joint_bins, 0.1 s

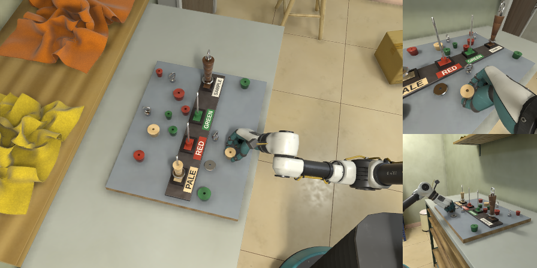R joints 7 23 114 -3 -78 82, 504 -378 41, 48 22 -85, 42 -91 0, 19, tips 15 22 125, 15 68 126, 7 44 74, -10 40 66, -21 39 60. Torso joints 317. Base. Camera 563 229 1162, 3 -51 -86, -100 -7 0

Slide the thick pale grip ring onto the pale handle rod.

128 128 128 128 128 128 11 128 132 127 128 125 127 128 128 126 128 128 126 128 128 127 128 128 128 128
